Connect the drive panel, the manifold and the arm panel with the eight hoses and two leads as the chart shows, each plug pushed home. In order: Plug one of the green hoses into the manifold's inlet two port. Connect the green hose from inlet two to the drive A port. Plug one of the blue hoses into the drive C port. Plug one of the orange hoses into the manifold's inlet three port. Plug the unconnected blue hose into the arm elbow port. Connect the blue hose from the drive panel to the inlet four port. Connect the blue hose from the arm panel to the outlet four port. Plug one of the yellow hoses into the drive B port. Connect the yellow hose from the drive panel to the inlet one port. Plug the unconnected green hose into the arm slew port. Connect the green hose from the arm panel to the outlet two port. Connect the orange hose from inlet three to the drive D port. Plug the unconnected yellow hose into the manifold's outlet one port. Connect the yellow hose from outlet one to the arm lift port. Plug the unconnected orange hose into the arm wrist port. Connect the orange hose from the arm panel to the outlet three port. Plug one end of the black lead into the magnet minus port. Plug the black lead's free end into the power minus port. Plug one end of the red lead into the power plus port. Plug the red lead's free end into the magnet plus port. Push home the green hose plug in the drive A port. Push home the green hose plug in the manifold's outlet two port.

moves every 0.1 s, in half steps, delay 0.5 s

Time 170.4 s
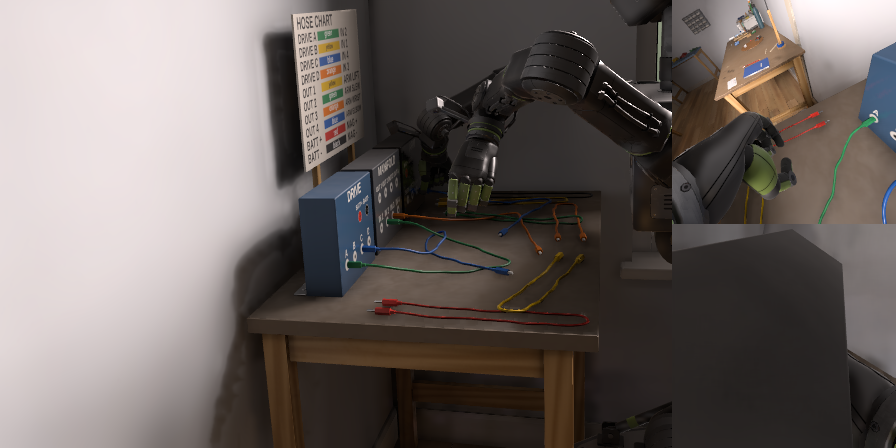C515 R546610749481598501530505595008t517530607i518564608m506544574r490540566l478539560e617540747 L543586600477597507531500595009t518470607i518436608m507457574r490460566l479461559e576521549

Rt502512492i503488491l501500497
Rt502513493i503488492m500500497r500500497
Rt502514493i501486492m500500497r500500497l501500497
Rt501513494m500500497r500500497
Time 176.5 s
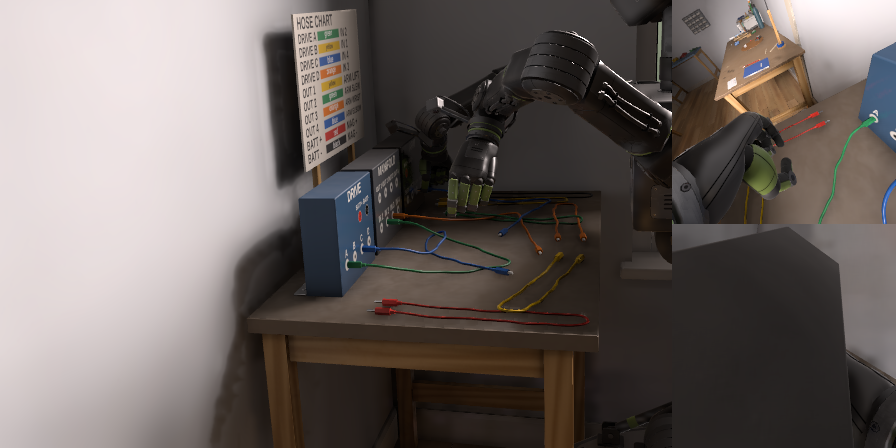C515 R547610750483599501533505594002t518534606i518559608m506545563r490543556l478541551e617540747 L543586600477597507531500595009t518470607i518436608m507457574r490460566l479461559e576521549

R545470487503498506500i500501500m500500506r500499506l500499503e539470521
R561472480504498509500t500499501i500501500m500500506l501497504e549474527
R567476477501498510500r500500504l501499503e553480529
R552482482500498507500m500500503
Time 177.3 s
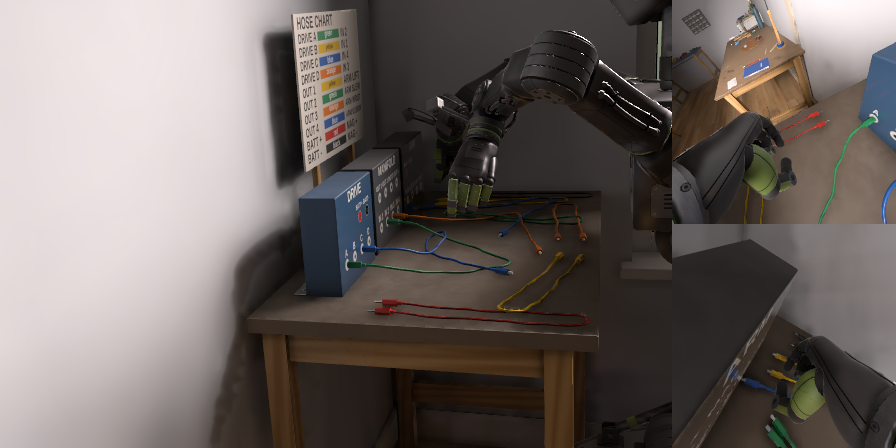C515 R557603746479598502531505595009t518530606i518564608m506544572r490541563l478539557e624535750 L543586599477597507531500595009t518470607i518436608m507457574r490460566l479461559e576521549

hold
hold
hold
hold
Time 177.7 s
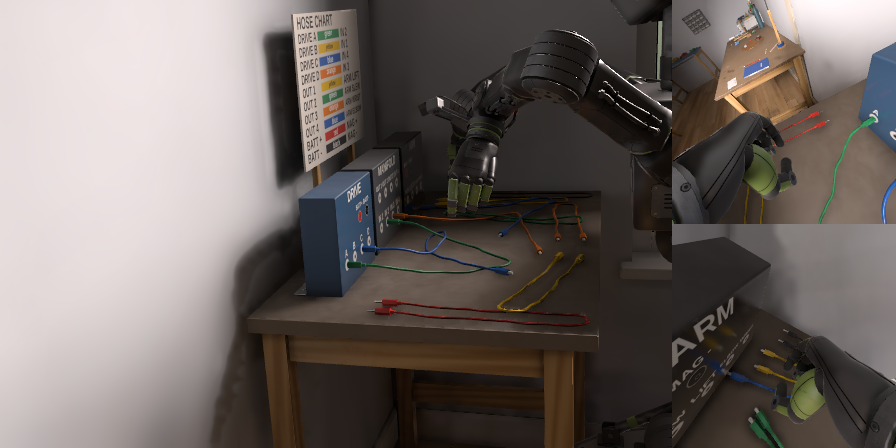C515 R563601744477597502531506595009t518530607i518564608m506544574r490540566l479539559e630533754 L542586600477597507531500595009t518470607i518436608m507457574r490460566l479461559e576521549

R498498499
hold
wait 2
R501510498503498499500t500502499i500498499
R500526496504496498500t500505498i500495498m500500498r500500498l500501499
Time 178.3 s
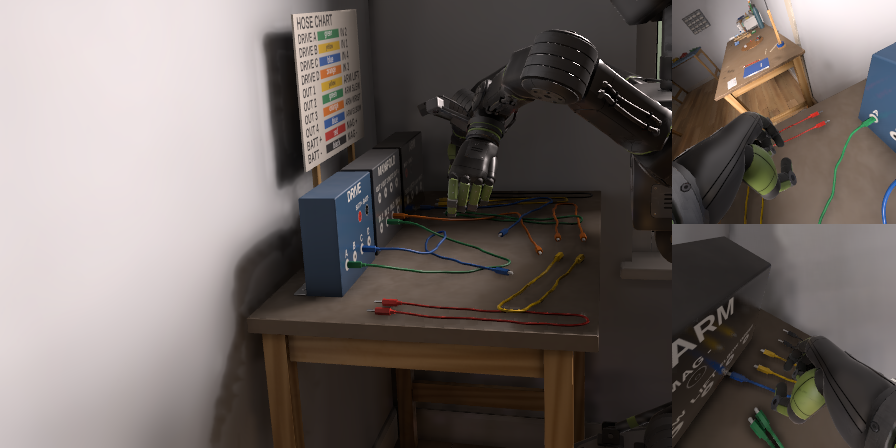C515 R563601744477597502531506595009t518530607i518564608m506543574r490540566l479539559e630533754 L543586600477597507531500595009t518470607i518436608m507457574r490460566l479461559e576521549

R500542496504494498500t500502499i500498499m500500499r499500500l500501500
R499552495505492496500t500505499i500496499m500500498r500500498l500500499
R499554495505494496500t500499501i500500501m500500501r500500501l500500501
R500548496503494495500t500502499i500497499m500500499r500500499l500500499
R501538498t500498501i500502501m500500502r500500502l500500501
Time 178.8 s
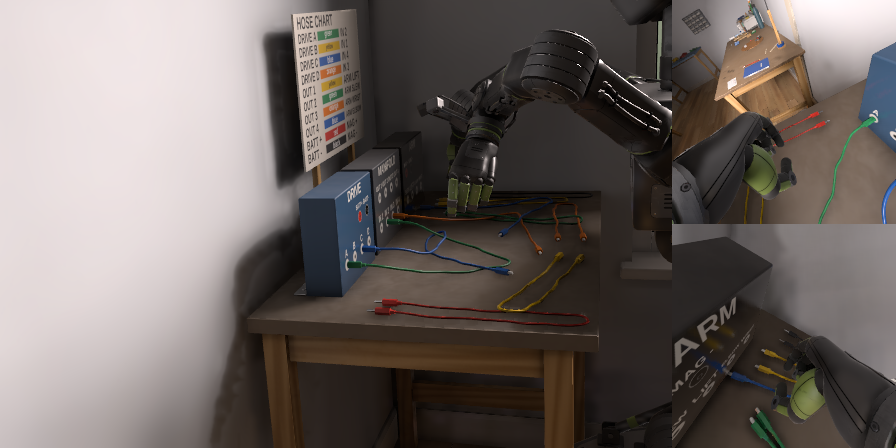C515 R563602744478597502530505595009t518530606i518564608m506543574r490540566l479539559e629533753 L543586600477597507531500595009t518470607i518436608m507457574r490460566l479461559e576521549

R503528499t500498501r500500501
R503518499e497524505
R503512499e500524507
hold
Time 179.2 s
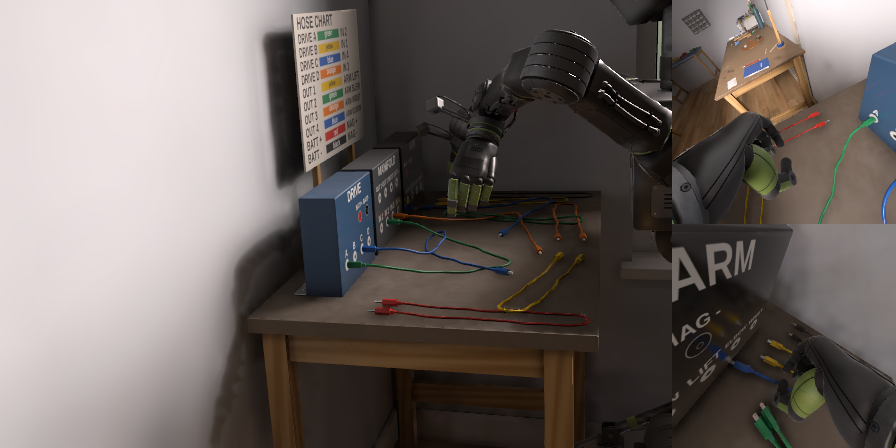C515 R562613743480598504526501597002t518534605i518560607m507543573r490540565l478539559e625538752 L543586600477597507531500595009t518470607i518436608m507457574r490460566l479461559e576521549

hold
Ri499501501
hold
hold
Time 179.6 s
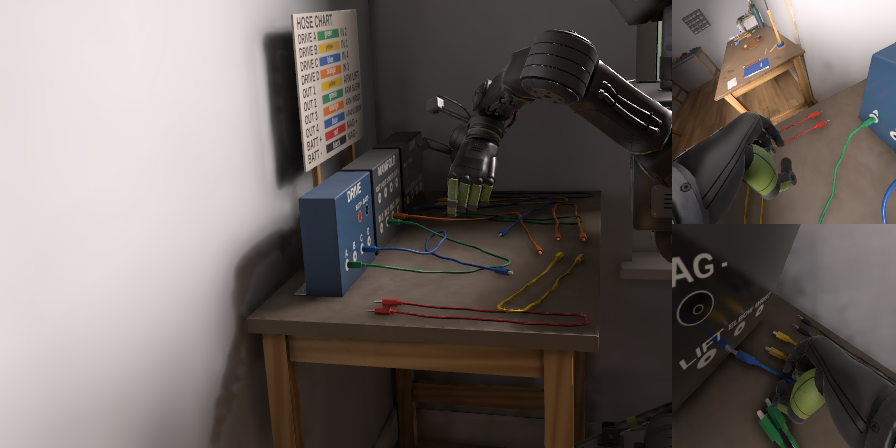C515 R562619743482598505524500597005t518532606i518562607m507543574r490540566l478539559e623542752 L543586599477597507531500595009t518470607i518436608m507457574r490460566l479461559e576521549

Rt500505500i501495500
hold
Ri501494500
Ri501494500
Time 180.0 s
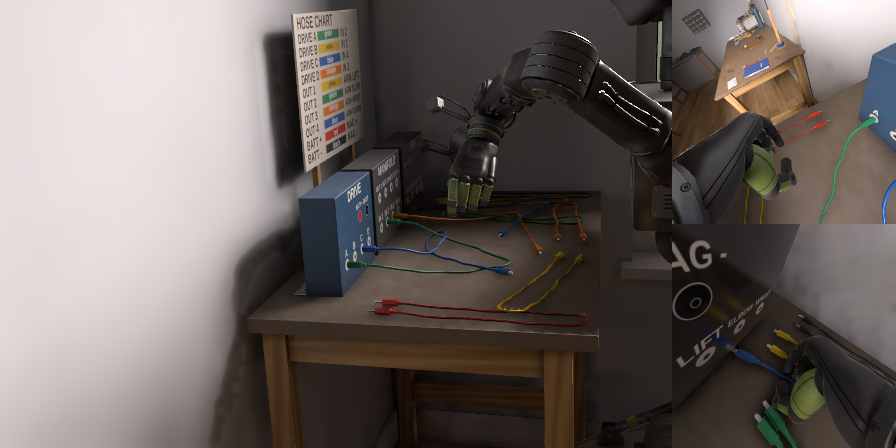C515 R562620743482598505524500597006t518532607i518562608m507543575r490540566l478539560e623543753 L543586599477597507531500595009t518470607i518436608m507457574r490460566l479461559e576521549

Ri501495500
Rt500499500i501495499
Rt500496500i500495499
Ri500495499
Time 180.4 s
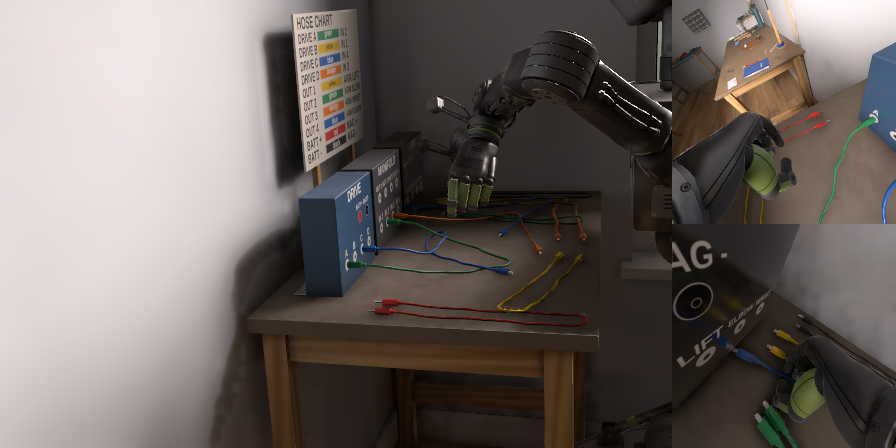C515 R562620743482598505524500597001t518535607i518559608m507543575r490540566l478539560e623543753 L543586599477597507531500595009t518470607i518436608m507457574r490460566l479461559e576521549

Rt500499500i500498500
Rt501507497i501497497m500500499r500500499l501500499
Rt501514494i502492494m500500497r500500497l501500497
Rt502518491i503487490
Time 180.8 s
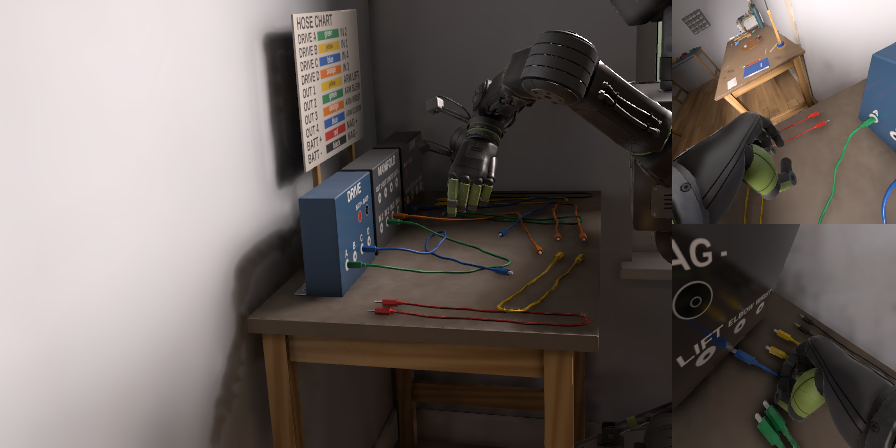C515 R562620743482598504524500597000t518537607i520553608m507543575r490540566l478539560e623543753 L542586600477597507531500595009t518470607i518436608m507457574r490460566l479461559e576521549

Rm500500497r500500497
Rt502517490i503486490m500500497r500500497l501500498
Rm500500497l501501498
Ri503485489m500500497r500500497l501501498
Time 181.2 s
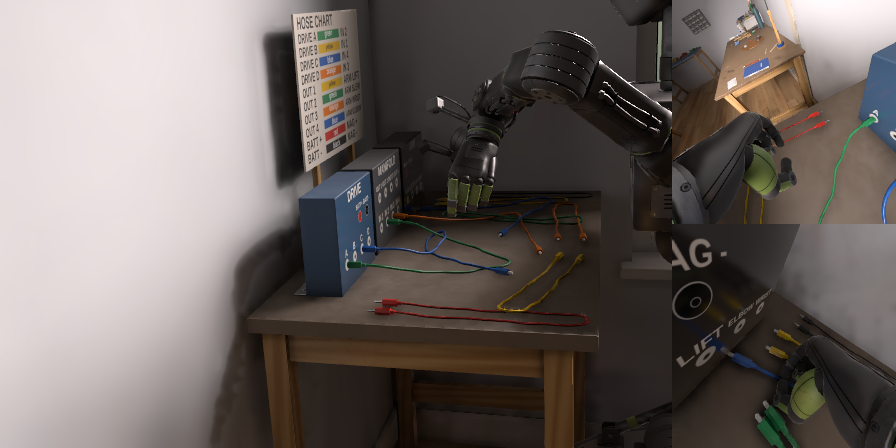C515 R562620743482598504524500597000t518535606i520550608m507543574r490540566l478539559e623543753 L543586600477597507531500595009t518470607i518436608m507457574r490460566l479461559e576521549

R503498499m500500497r500500497l500500498
R506496497i503485489m500500497l500500498
R516492493t502517490m500500497r500501497l500500498
R529490490m500500497l500501498
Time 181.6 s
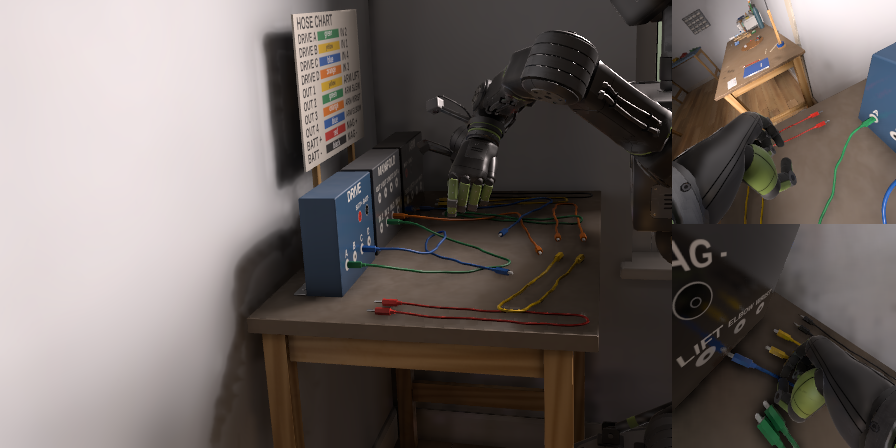C515 R562620743482598504524500597000t517537607i519550608m507544571r490540562l479539556e623543753 L543586600477597507531500595009t518470607i518436608m507457574r490460566l479461559e576521549

R540492487
R550496483m500501498r499501499l500501499
R556498480l500501499
R560498477r500501499
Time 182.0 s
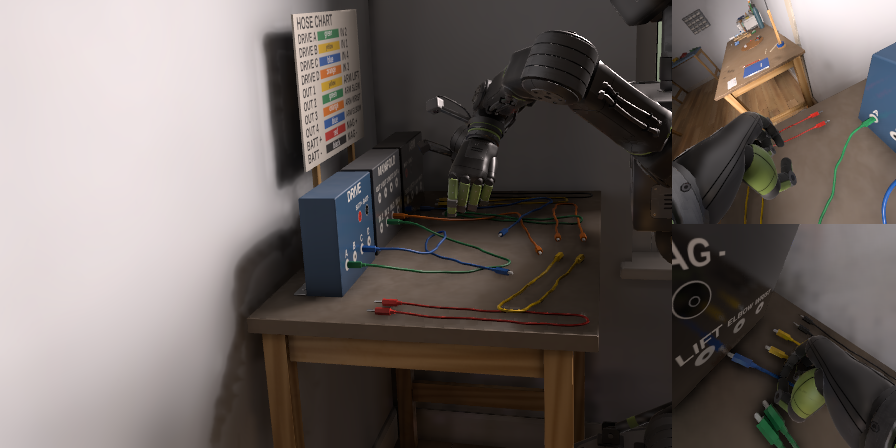C515 R563620743482598504524500597000t518537607i520550608m507544567r490540559l479540553e623543753 L543586600477597507531500595009t518470607i518436608m507457574r490460566l479461559e576521549

R557498478r500502499
R551500481
R539504486
R525504489
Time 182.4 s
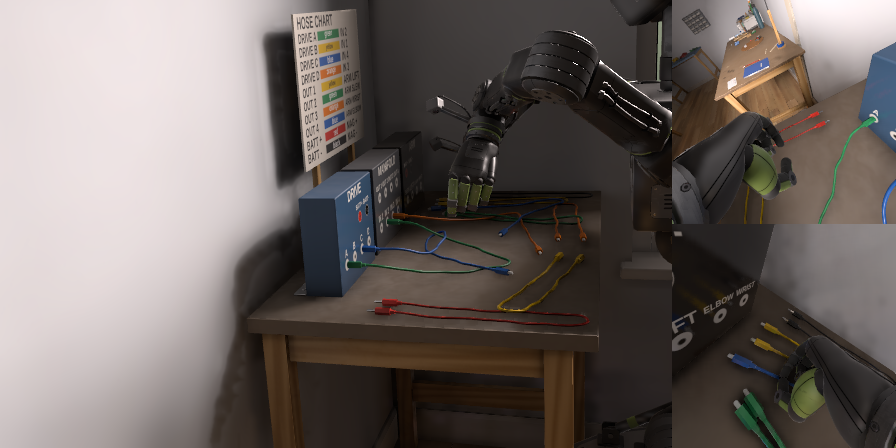C515 R570619740482598505524500597000t517537607i519550608m507544564r490541557l479541552e627542755 L543586600477597507531500595009t518470607i518436608m507457574r490460566l479461559e576521549

R513502494
hold
R503500499
hold
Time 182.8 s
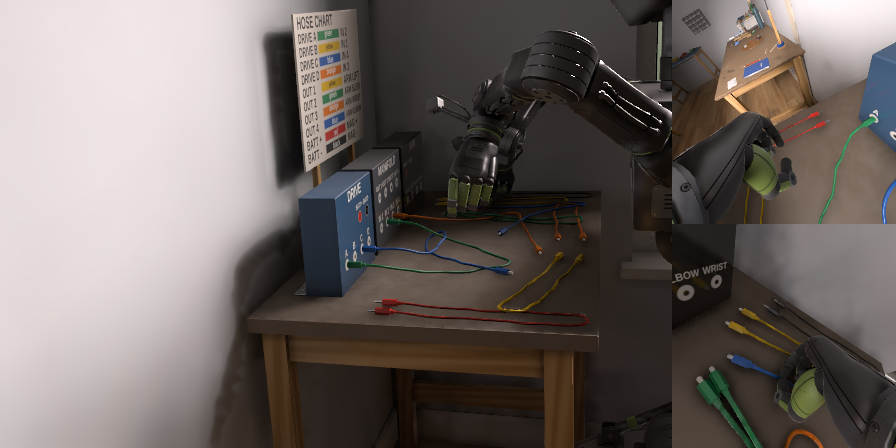C515 R582619736481598505524500597000t517537607i519550608m507545563r490543556l478542551e632542758 L543586600477597507531500595009t518470607i518436608m507457574r490460566l479461559e576521549

hold
Rt502516491i503487490r500500501l500500501
R501496498499500497500t501507496i501497495m500499504r500498504
Rt500495499i499511499m500498508r500497508l501498505
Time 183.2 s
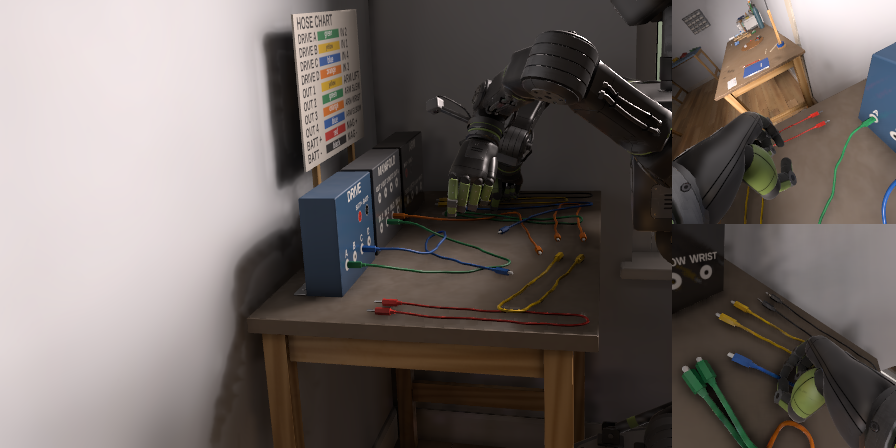C515 R586620734482598505524500597000t517537607i519550608m507545563r490543556l478542551e633543759 L543586600477597507531500595009t518470607i518436608m507457574r490460566l479461559e576521549

R501496498501500503500t500490501i498516500m499500507r500498505l501498507
R502494501t500487502i498516501m499500506l501498506
R502492501t500492502i499508501m500501505r500500502l500499504
R503486499t500498499l500500502
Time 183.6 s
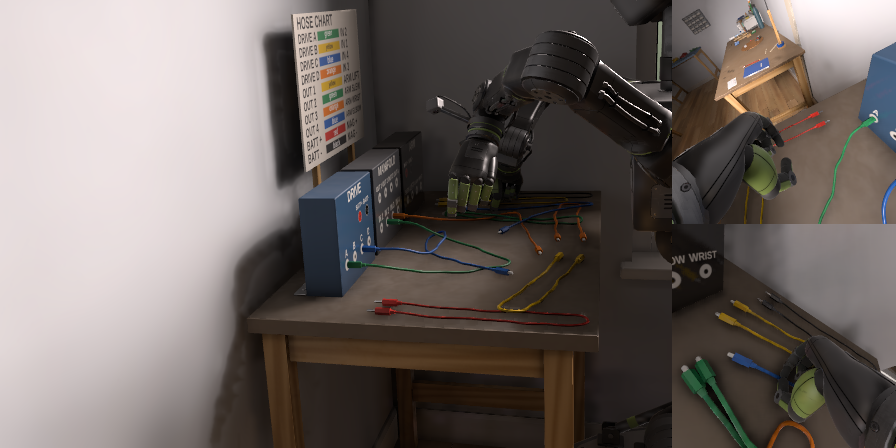C515 R586620734482598504524500597000t517537607i519550608m507545563r490543556l478542551e633543759 L543586600477597507531500595009t518470607i518436608m507457574r490460566l479461559e576521549

R503480499m500500502r500500502l500500501
R501476498r500500502
R498474499r500500502
R489466503e503478495
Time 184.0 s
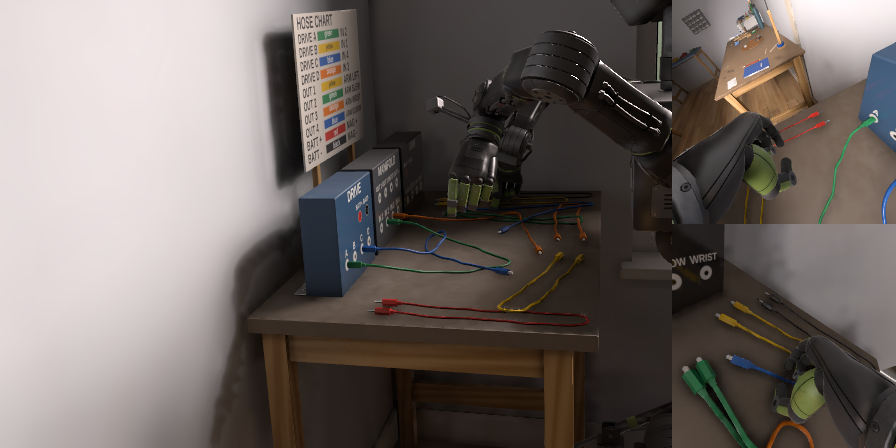C515 R586619734482598505524500597013t517527608i518567608m506544572r490540562l479539558e633543759 L543586600477597507531500595009t518470607i518436608m507457574r490460566l479461559e576521549

R480460507
R476464505
R481474505
R488486505
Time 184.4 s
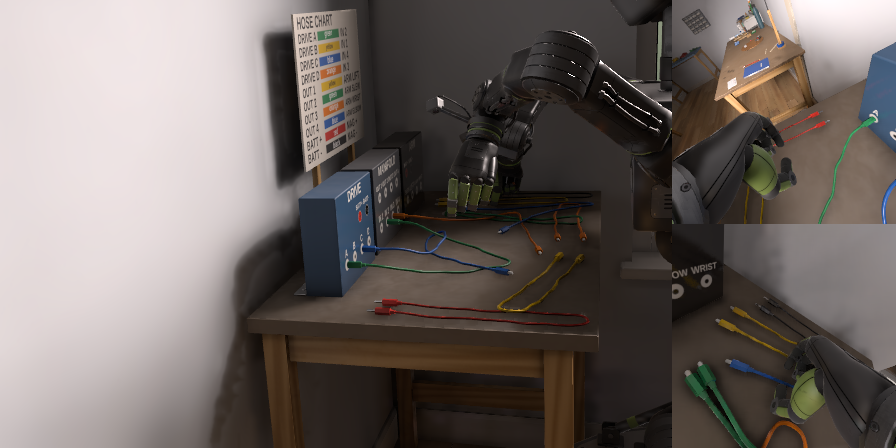C515 R586616734481598505524500597014t517527606i518567608m506544575r490540565l479539559e634541759 L543586600477597507531500595009t518470607i518436608m507457574r490460566l479461559e576521549

R497494501
hold
hold
hold
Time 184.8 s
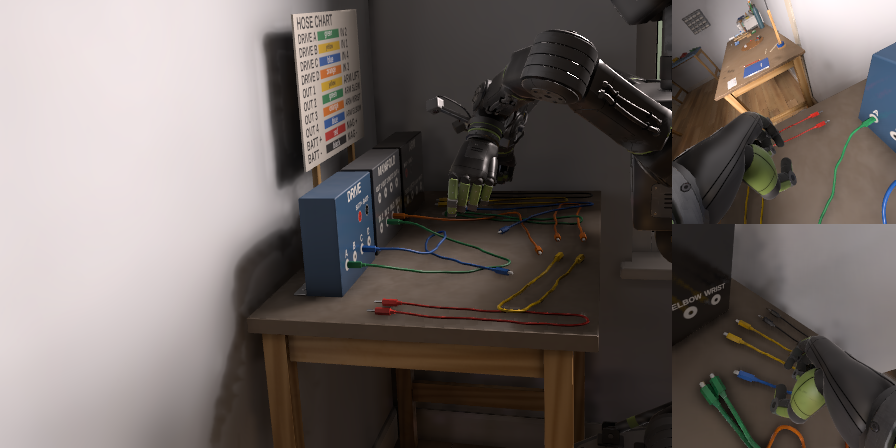C515 R582608735482598504524500597014t517527606i518567608m506544575r490540566l479539559e635537758 L543586600477597507531500595009t518470607i518436608m507457574r490460566l479461559e576521549

R487508502500496500500
R475520504500492500500
R460532504500486500500
R455538506502484501500
R466538506502488501500
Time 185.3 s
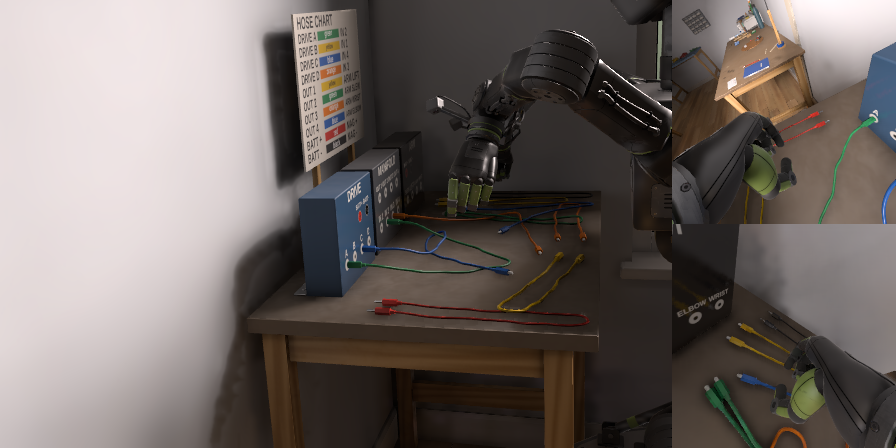C515 R580607736482598505524500597014t517527606i518567608m506544575r490540566l479539559e634536757 L543586600477597507531500595009t518470607i518436608m507457574r490460566l479461559e576521549

R483534501499492502500
R496526500
R500516500
hold
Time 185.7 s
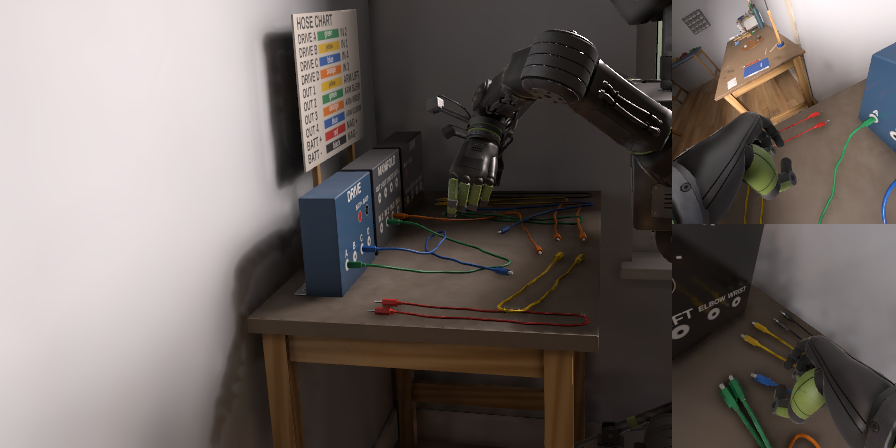C515 R574613736482598503517500599014t517527606i518567608m506544575r490540566l479539559e631539757 L543586600477597507531500595009t518470607i518436608m507457574r490460566l479461559e576521549

R503500499
hold
hold
Rt500505500i500495500
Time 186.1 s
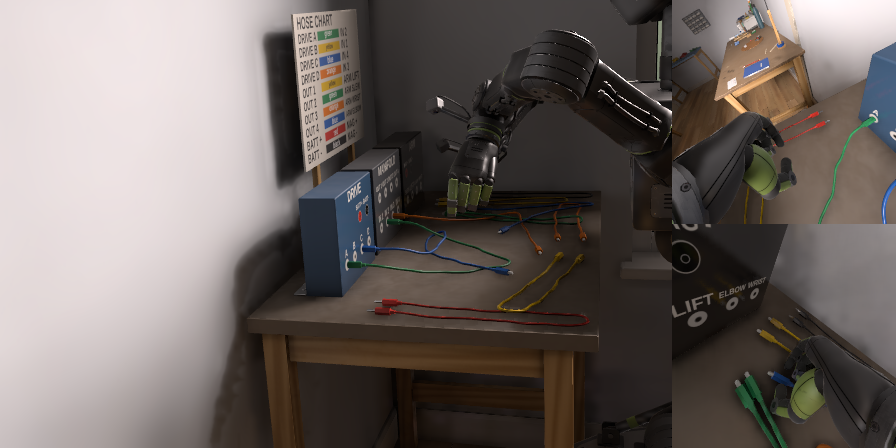C515 R570620737481598502512500599014t517527606i518567608m506544575r490540566l479539559e628542756 L543586600477597507531500595009t518470607i518436608m507457574r490460566l479461559e576521549

R500498500
Ri500495500
Rt500502500i501495500
Ri501495500
Rt500502500i501495500
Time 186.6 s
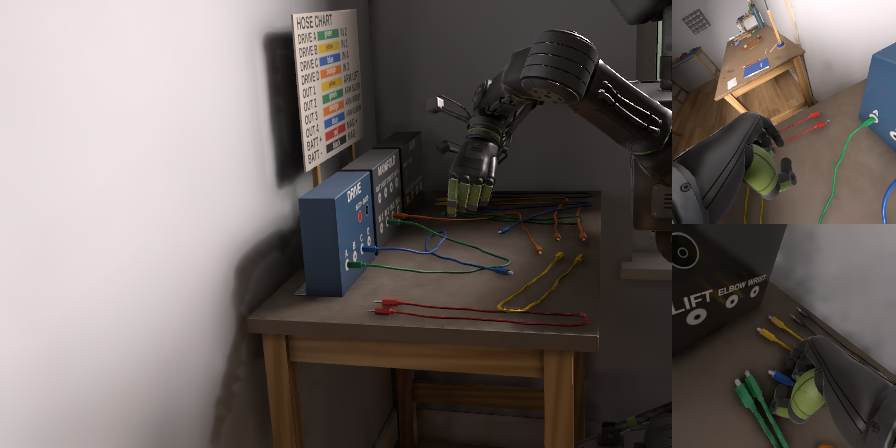C515 R570620737481598502512500599014t517527606i518567608m506544575r490540566l479539559e628543756 L543586600477597507531500595009t518470607i518436608m507457574r490460566l479461559e576521549

Rt500503500i500495500
Rt500502500i500497500
Rt501504497i501495496m500500499r500500499l500500499
Rt501510494i502490493m500500497r500500497l501500497
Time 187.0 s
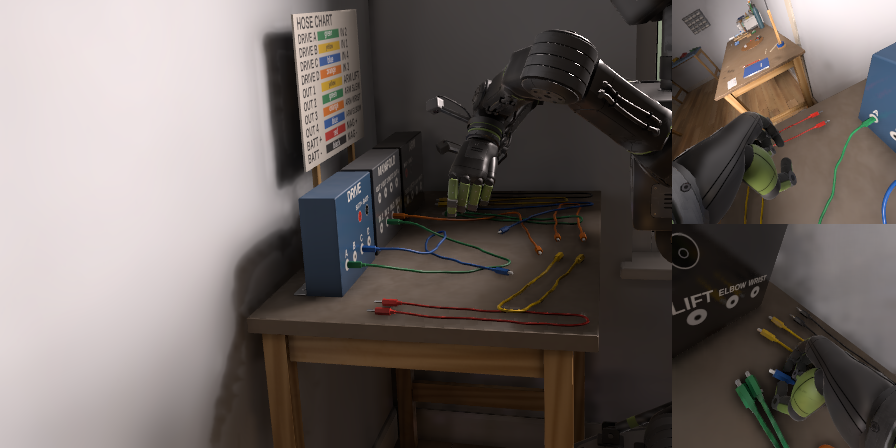C515 R570620737481598502512500599006t517532607i518562608m506543574r490540566l479539559e628543756 L543586600477597507531500595009t518470607i518436608m507457574r490460566l479461559e576521549

Rt502514491i503486490
Rt502514493i503487493m500500497r500500497
Rt502514493i503486493m500500497r500500497l501500498
Rm500500497l500500498
